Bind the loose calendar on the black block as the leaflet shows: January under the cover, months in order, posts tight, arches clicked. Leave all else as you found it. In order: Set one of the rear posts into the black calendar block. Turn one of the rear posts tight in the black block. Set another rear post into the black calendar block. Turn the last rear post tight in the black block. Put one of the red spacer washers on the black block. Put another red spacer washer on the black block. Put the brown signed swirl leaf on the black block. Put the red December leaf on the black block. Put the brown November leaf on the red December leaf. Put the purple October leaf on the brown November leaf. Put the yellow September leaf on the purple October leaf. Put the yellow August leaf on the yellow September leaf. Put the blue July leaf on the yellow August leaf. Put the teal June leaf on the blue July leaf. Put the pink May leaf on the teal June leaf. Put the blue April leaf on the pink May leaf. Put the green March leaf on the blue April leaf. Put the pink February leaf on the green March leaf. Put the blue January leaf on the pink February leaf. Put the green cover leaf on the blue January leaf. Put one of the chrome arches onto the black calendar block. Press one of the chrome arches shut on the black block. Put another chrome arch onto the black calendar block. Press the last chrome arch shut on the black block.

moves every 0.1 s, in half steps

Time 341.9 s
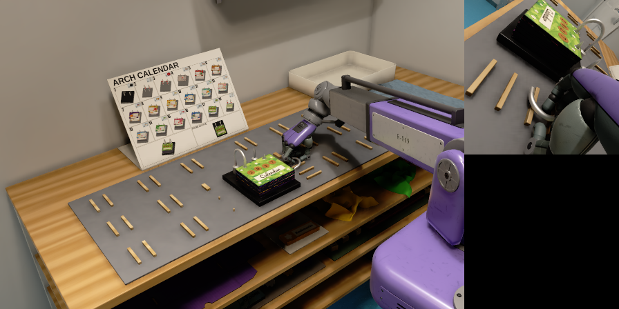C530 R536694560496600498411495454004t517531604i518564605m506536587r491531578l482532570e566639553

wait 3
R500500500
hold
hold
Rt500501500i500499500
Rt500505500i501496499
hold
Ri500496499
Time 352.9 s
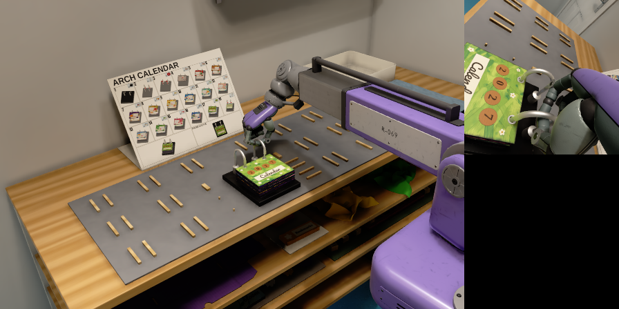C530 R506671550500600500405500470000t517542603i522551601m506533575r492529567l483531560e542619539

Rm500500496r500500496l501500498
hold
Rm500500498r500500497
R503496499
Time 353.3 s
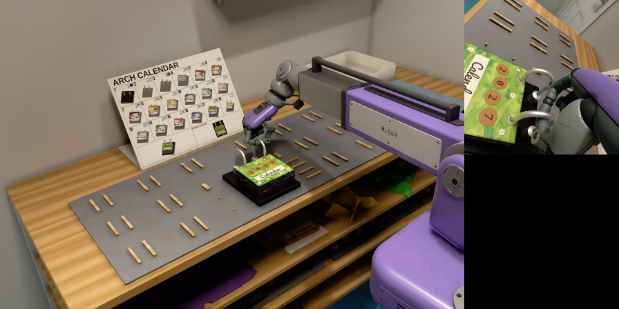C530 R506671550500600500405500470000t517542603i522551601m507533571r492529565l483531557e542619539

R503492499
R501490498
R501488498
R501490498
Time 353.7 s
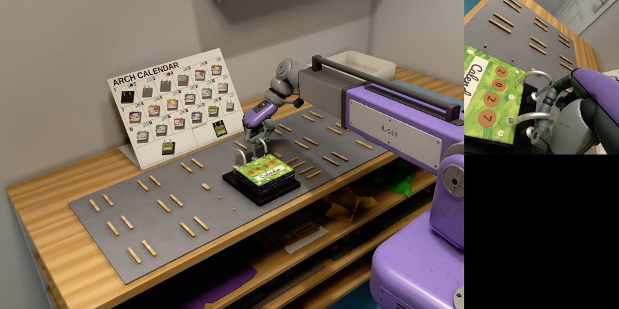C530 R506670550500600500405500470000t517542603i522551601m507532571r493529564l483531557e542617539

R502492501m500500499
hold
hold
hold
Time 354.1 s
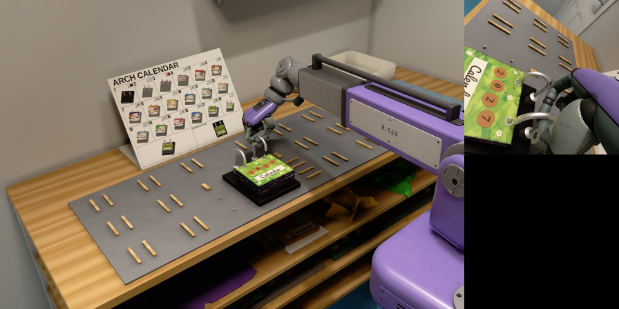C530 R506669550500600500405500470000t517542603i522551601m507532570r493529564l483531557e542617539

R501500498500502500500
R501500498500504500500
R503500499500506500500
R503498499500506500500
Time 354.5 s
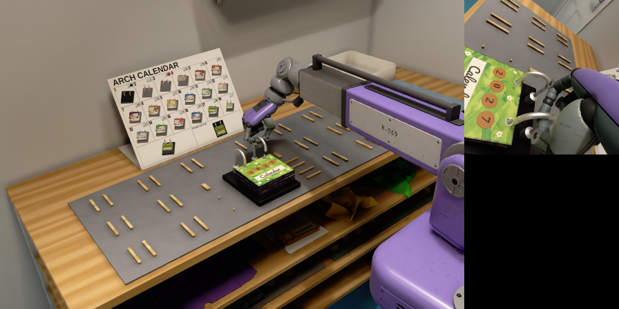C530 R506669550500600500404500472000t517542603i522551601m507532570r493529564l483531557e542617539

R501498498500506500500
R501500498500508500500
R501500498500508500500
R503498499502506501500
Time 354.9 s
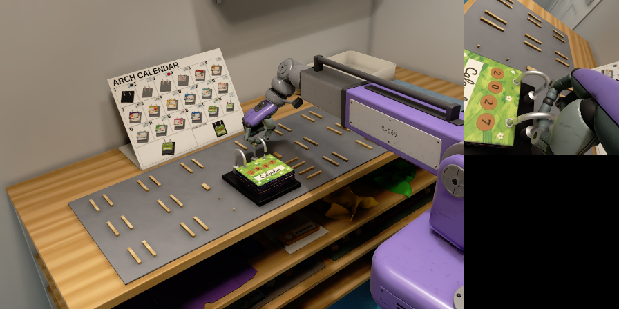C530 R506669550501600499403500477000t517542603i522551601m507532570r493529564l483531557e543617537

R502498501502506501500
R502500501500506500500
R501500498500506500500
R501500498500506500500
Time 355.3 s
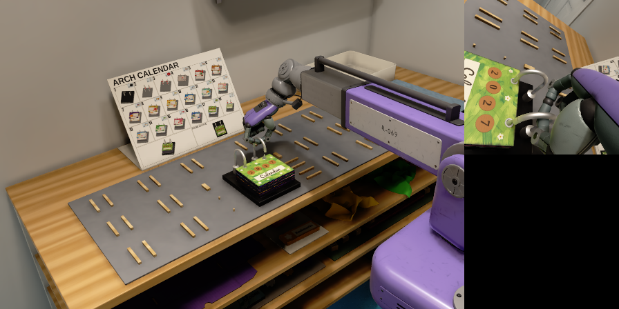C530 R506669550500600500402500482000t517542603i522551601m507532570r493529564l483531557e543617536

R501498498500506500500
R501498498500506500500
R501498498500506500500
R503500499500506500500
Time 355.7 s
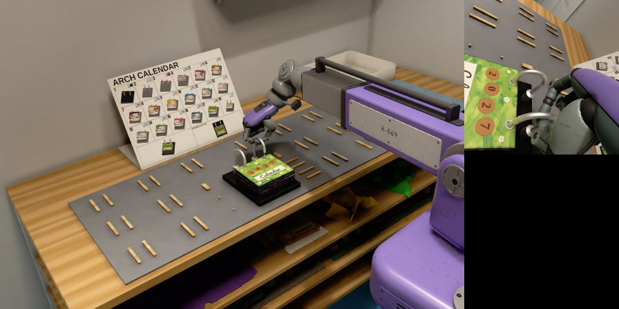C530 R506670550501600500401501486000t517542603i522551601m507532570r493529564l483531557e544617535

hold
hold
R500498500
hold
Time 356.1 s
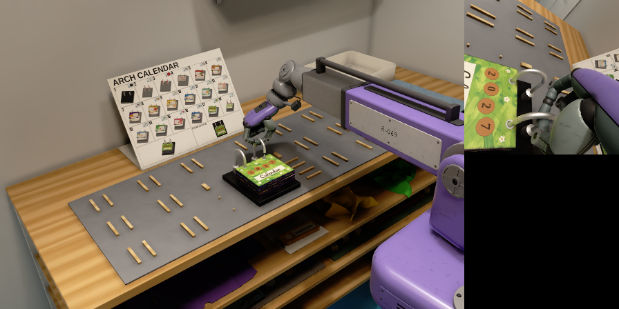C530 R506670550501600500401501487000t517542603i522551601m507532570r493529564l483531557e544617535

hold
R501500498
R499502497
R500504500
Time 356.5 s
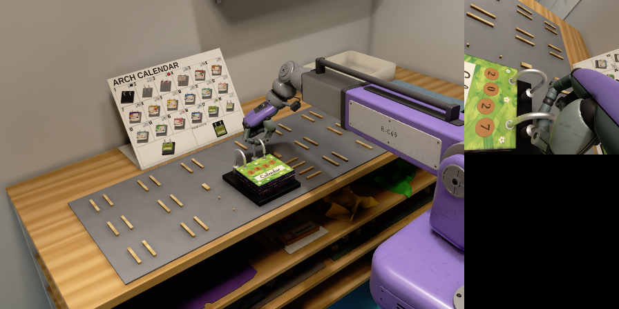C530 R506670550501600500401501487000t517542603i522551601m507532570r493529564l483531557e543618535

R500506500
R503508499
R502508496
R505506494501500503500
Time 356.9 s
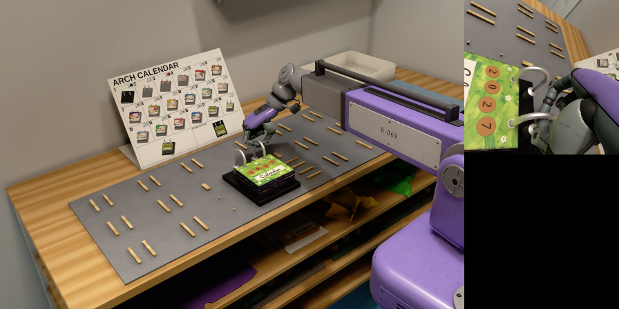C530 R506672550501600500401501487000t517542603i522551601m507532570r493529564l483531557e543619535

R507502490
R506500492
hold
hold
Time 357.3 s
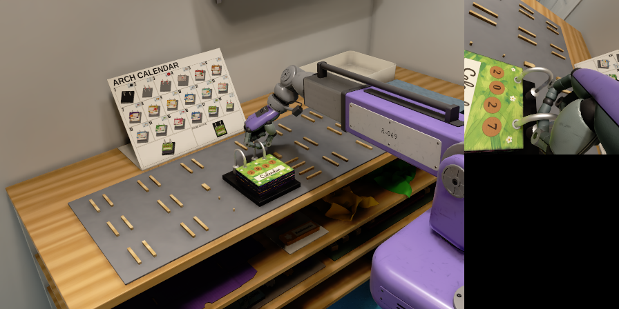C530 R506673549500600500401500487000t517542603i522551601m507532570r493529564l483531557e545620533

hold
hold
Rt502506496i500495497l500500499
Rt501500500i499500500m501500499r499500498
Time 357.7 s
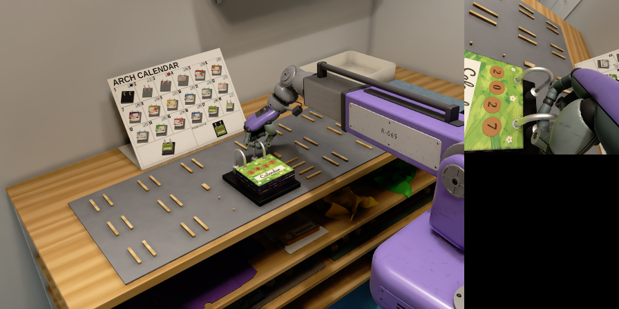C530 R506673549500600500401500487000t517542603i521551601m507532570r493529564l483531557e545620533

Ri500500499m500500502r499501500l501500502
R501502498i501501499m500501505r499501503l501500505
R501506498i500500499m500501506r500501504l501500506
R501508498m500501505r500500503
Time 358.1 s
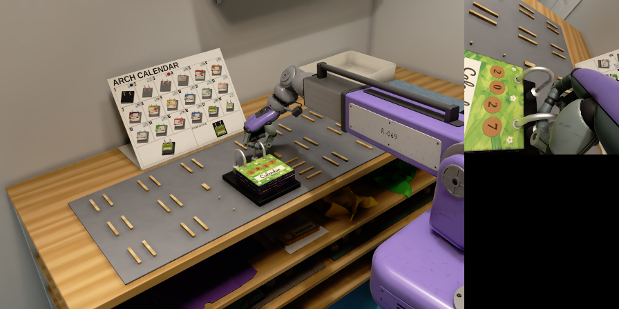C530 R506673549499600500401500487000t517541604i521553601m507533572r492530567l483531560e544620533

R500512500t500501499m500501505r500500502l501500504
R498516499m500501506
R500518500
R500518500
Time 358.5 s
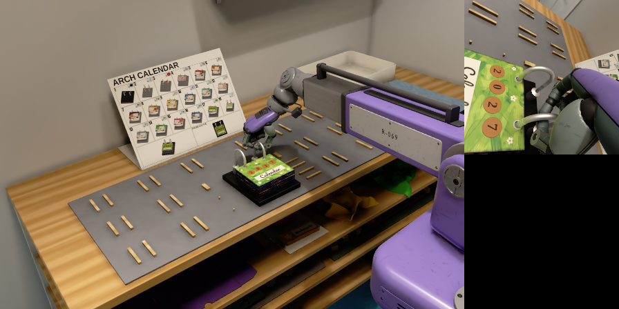C530 R506674549499600500401499487000t517541603i520553601m507533570r492530570l483530563e544621533

Rl500501501
Ri500498499
Ri500498500
Rt501502499
R503516499
R503510499l501500501
R504502500
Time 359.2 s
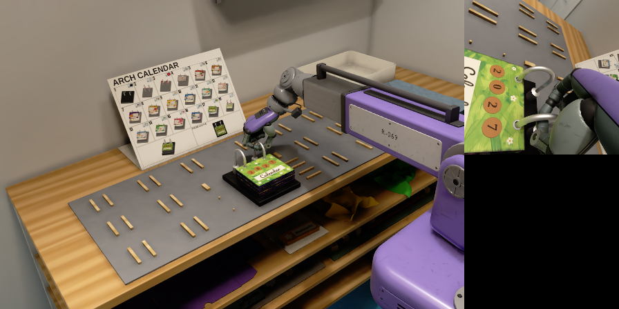C530 R506674549499600500401499487000t517541603i520552602m507533570r492530570l483531563e544621533

R505496503
R504492506
R503492508
R501492507
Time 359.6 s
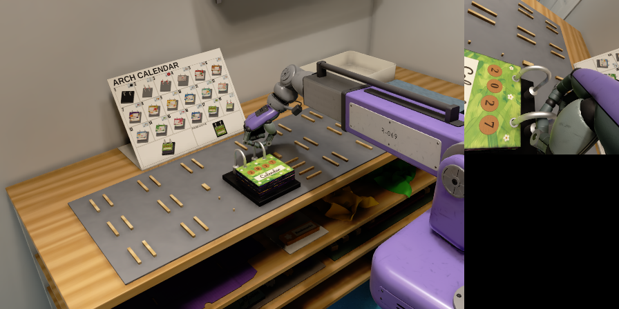C530 R506672550500600500401500487000t517540603i520552602m507534578r492530570l483531563e544620534

R501492503
R502492501
R502492501
R502490501t501505497i501495497
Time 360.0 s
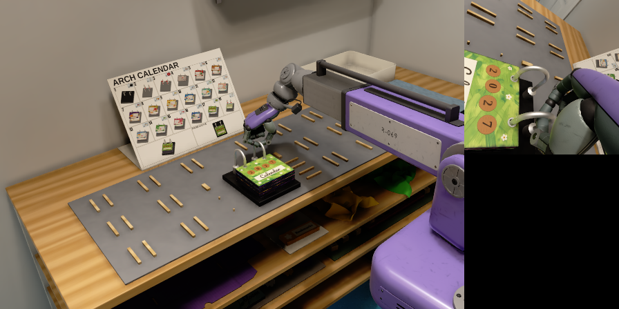C530 R506672550500600500401500487000t517541603i520553603m507534578r492530570l483531563e544619535

Rt501507496i502492495m500499497r500500497l501500498
Rt501508496i502492494m500499496r500499496l501500497
Rm500499496l501500497
Ri502493494m500499496r500499496l501500497
Rm500500496r499500496
Rm500500497
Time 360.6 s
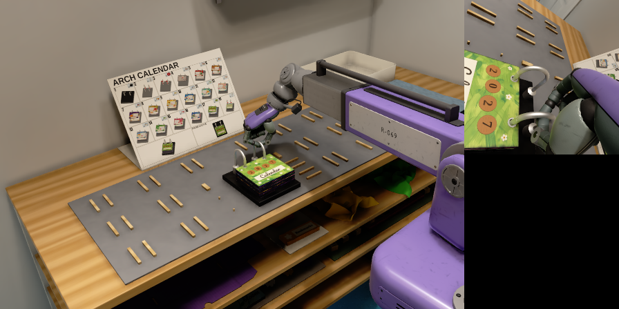C530 R506672550500600500401500487000t517543604i520551603m507533571r492529565l483531558e544619534

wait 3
R502490501
hold
hold
R502488501t501507495i502492494m500500499r500500498l500500499
hold
hold
R503488499
hold
hold
